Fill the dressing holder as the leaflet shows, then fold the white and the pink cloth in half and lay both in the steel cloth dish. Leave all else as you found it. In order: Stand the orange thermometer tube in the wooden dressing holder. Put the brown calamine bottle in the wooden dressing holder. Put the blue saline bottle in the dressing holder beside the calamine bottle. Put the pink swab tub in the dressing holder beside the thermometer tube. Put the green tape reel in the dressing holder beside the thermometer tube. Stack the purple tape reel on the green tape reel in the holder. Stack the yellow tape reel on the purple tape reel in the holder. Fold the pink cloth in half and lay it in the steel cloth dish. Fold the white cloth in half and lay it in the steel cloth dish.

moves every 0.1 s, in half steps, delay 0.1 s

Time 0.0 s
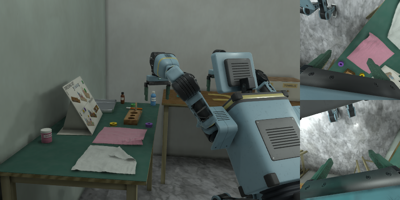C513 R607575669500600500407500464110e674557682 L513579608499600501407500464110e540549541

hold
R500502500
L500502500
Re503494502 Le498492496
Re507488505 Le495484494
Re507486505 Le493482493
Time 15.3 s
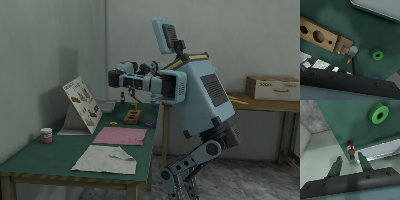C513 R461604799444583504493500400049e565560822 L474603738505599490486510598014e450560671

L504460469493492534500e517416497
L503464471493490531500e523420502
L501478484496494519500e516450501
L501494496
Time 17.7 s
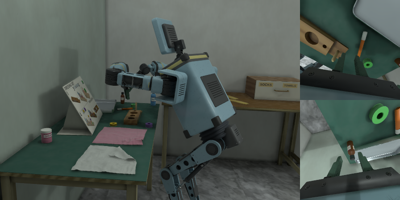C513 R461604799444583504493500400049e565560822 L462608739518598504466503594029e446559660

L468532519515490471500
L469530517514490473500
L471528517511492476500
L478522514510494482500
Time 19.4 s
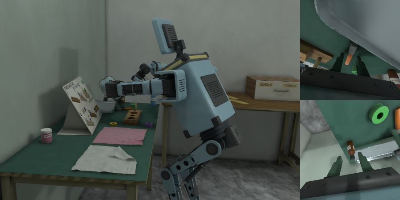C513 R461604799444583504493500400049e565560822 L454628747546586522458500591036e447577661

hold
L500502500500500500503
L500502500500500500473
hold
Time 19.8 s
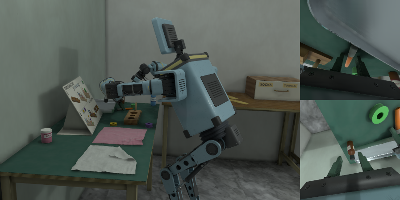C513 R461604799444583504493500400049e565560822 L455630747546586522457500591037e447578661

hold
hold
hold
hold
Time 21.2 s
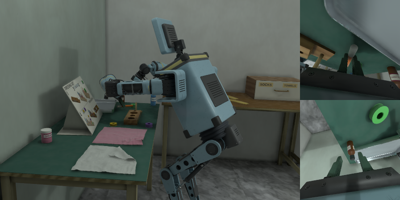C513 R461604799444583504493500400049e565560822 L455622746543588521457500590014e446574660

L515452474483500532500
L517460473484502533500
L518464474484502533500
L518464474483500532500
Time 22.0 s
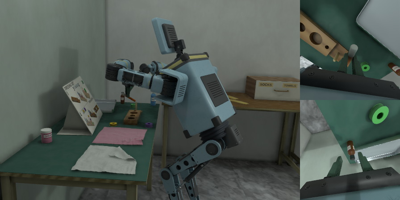C513 R461604799444583504493500400049e565560822 L463602735496600498457500590014e448549661

L518460474482500534500e523446526
L518460474484500533500e526448525
L518460474484500533500
L518458474483500532500e536444529
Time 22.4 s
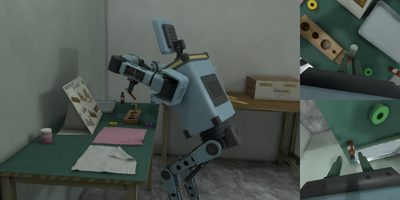C513 R461604799444583504493500400049e565560822 L467594729471595486457500590014e453538666

L518458474483500532500e545430526
L518456474484500533500e548436526
L520456475484500533500e543450525
L520460475483500532500
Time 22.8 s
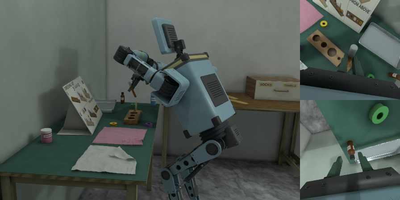C513 R461604799444583504493500400049e565560822 L471584723449582475457500590014e462524671

L520464475483500532500
L520476475484500533500
L520492475484500533500e548472536
L515536481487500525500e539494546
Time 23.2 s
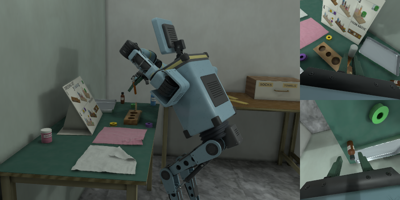C513 R461604799444583504493500400049e565560822 L475577718430563466456500590014e470517678

L510578490493500514500e531514553
L503598495e524526553
L502594497e513534545
L503574499501500498500e501538534
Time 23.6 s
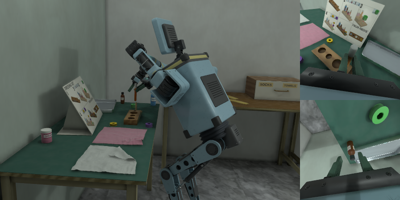C513 R461604799444583504493500400049e565560822 L477590715423551462456500590014e478519689

L502550501
L500524500
L500508500
hold
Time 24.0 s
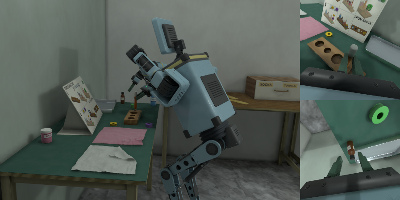C513 R461604799444583504493500400049e565560822 L478602715423552462456500590014e478525694

L500500500
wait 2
L498512499
L497522498
L498526499502500501500
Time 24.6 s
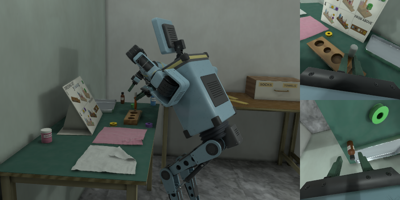C513 R461604799444583504493500400049e565560822 L477603715423552462456500590014e478526694

L500526500
L500528500
L500524500
L500514500
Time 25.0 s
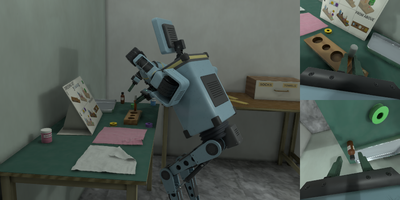C513 R461604799444583504493500400049e565560822 L477609714423552463456499590014e477530697

hold
hold
R486512500 L500500500501500498521
R471526500
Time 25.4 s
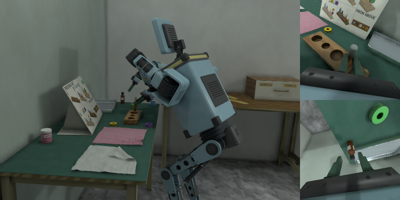C513 R461604799444583504493500400049e565560822 L477611714423552463456499590014e477531698

R460544499
R453556501
R452562503
R455556505
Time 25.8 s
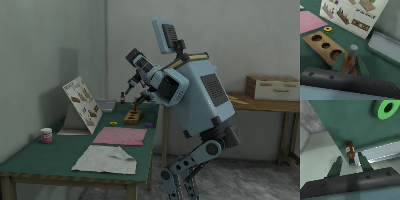C513 R453612799444583504493500400049e557565818 L477611714423552463456499590035e477531697

R466542503
R477528501
R490514500
R497502501e498494499
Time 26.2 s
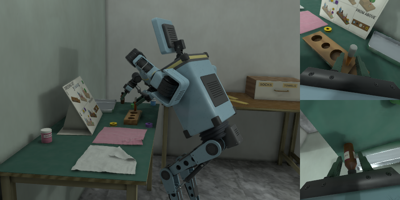C513 R445622799444583504493499400049e551571814 L477611714423552463456499590035e477531697

hold
R500498500500500500475
hold
hold
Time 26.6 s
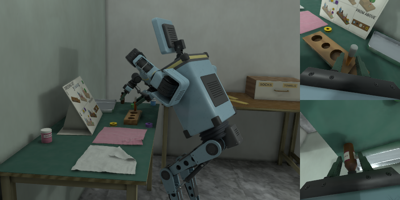C513 R445622799444583504493500400045e550570814 L477611714423552463456499590035e477531697

hold
hold
R500500500500500500491
hold
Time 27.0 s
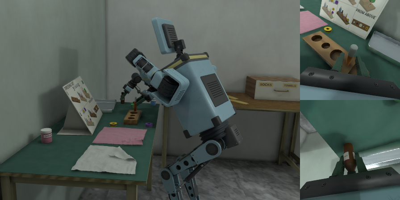C513 R445623799444583504493500400031e550570814 L477611714423552463456499590035e477531697

hold
hold
L500480500
L500456500
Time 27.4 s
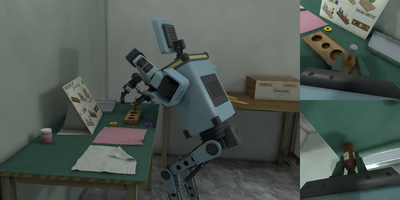C513 R445623799444583504493500400031e550570814 L477611714423552463456499590035e477531697

L495434494503496499500
L489422488508490496500e491444445
L482436477515484493500
R498498499 L476460469520480489500
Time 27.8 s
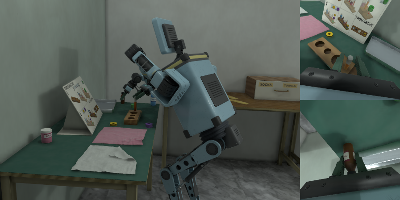C513 R445623799444583504493500400031e550570814 L476598713425554462453497588035e476522689

R501480496 L472480463522476489500
R503460485500498500500 L472492463522474489500
R510454454500490500500 L475498463522476489500
R517458422500484500500 L473498465525476488500
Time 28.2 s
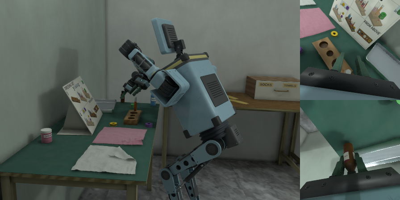C513 R445620799444583504493500400031e551568814 L471592707435565460440489580035e468517673

R521466403500482500500e497476498 L473498465525476488500
R524476395500480500500e492480494 L472498466522476489500e466514418
R525480393500478500500e487484491 L474498467522476489500e463528416
R525478393498478499500 L474498467522476489500e468528412
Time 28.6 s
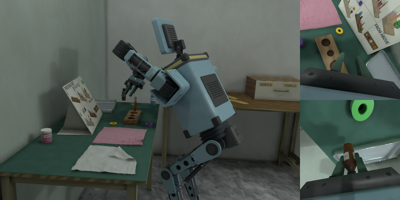C513 R449611778444583496507500400031e550564814 L465592698450579464424481563035e460518655

R526478392498480499500 L472498466522476489500e478524412
R526478392500480500500 L474496467522478489500e480534413
R525480393500480500500 L474496467522478489500e481544414
R525478393500480500500 L472498466524476487500e489546414
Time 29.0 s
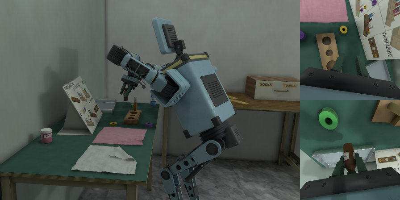C513 R455606755445583488522500402031e545560810 L459591691464589471413479545035e454525636

R525480393498478499500 L473498469525476488500e496544414
R525478393498478499500 L473496469524476490500e499550421
R525478393500480500500 L473496469522476489500
R525478393500480500500 L473496469522476489500
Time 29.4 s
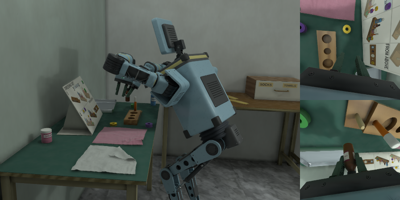C513 R461602731448583479538500407031e538557803 L453590684476596483405481524035e453536618

R525478393500478500500 L473494469522476489500
R527478394500478500500 L473494469522476489500e516548435
R527480394500480500500 L472494471522476489500e518546439
R525480393500480500500 L470496470522476489500e525534439
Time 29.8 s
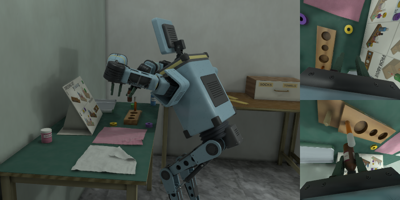C513 R467597708452583471552500414031e529554792 L447589677487599497401487504035e456545603

R524496398500480500500 L473494472522478489500e526528448
R523518407497482501500 L475494473521480490500e524534455
R516552438497488501500 L479496481517484493500
R509578472500494500500e489536485 L486498488511490495500
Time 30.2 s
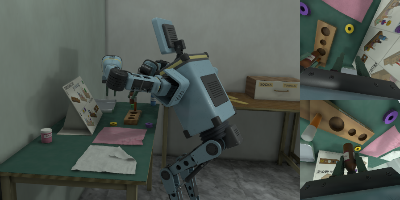C513 R472596686457583465564500423031e522553778 L441588670495599513401497486035e461552591

R505572493e495532497 L493500495
R501548498e497526498 L498500499500498500500
R500526500e498516499
Re500504500
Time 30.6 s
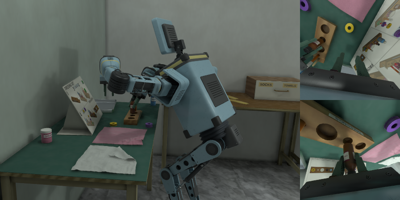C513 R473610682458583463566500424031e520560776 L439588669496598517402500481035e463554589

hold
hold
hold
hold
R502510501
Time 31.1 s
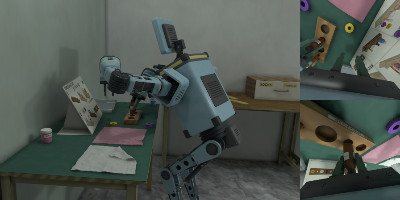C513 R473612682458583463565500424031e520561776 L439588669496599517402500481035e463554589

R504522501
R504526501
R502526501
R500524500
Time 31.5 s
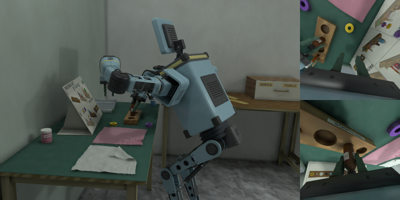C513 R474615682458583463565500424031e520563776 L439588669496599517402500481035e463554589

R500524500
R500514500
hold
hold
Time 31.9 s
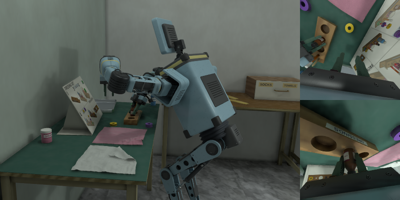C513 R474620682458583463565500424031e520566776 L439588669496599517402500481035e463554589

R500502500500500500516 L494500481502494501500
R500498500 L484502457503486502500
R501478498 L473502433505478503500
R498452499e502468504 L467502414505472503503
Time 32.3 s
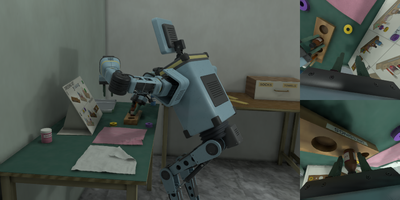C513 R474620682458583463565500424047e520566776 L437588665495598518403499476035e465556585

R497426501e503448502 L464504405505468506500
R501406503 L462504403505466506506
R505400513501502498500 L462504401505466506500
R510406531503502495500 L462504401504468505507
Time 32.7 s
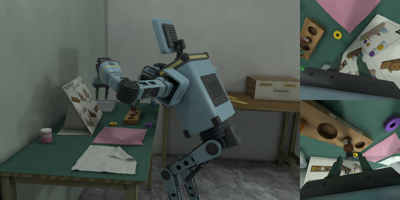C513 R474605682457583463565500424047e520557776 L430589645487597520411497454044e477563574

R520436562506504492500 L462504401504468505500
R530472591508506488500 L460504399505466506508
R535496604507506486500e545488572 L461502402505466506500
R538506607507506486500 L462502401505466506507
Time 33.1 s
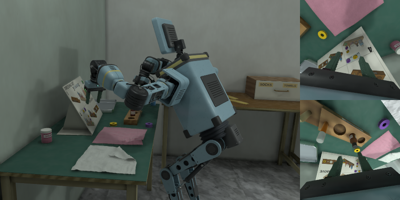C513 R477591692460586467564500423047e526549785 L422590625479596520424497436057e487569567

R538512607510508485500 L460504399505466506500
R539512605510508485504 L460504399505466506504e520514492
R538512607510506485500 L462504401505468506500e513512495
R537512608510506485506 L462504401504468505500e507506497
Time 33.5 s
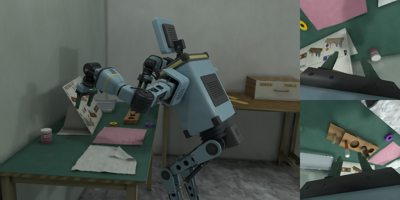C513 R486592718469592475559498419047e538549801 L413590601469593518445498416070e494572564

R538510607510508485500 L452504408504470505500e496500502
R538510607509508487500 L443506421504474505500
R538510607507506486500 L434524454502484504500
R538510607509506484505e568502539 L430542485
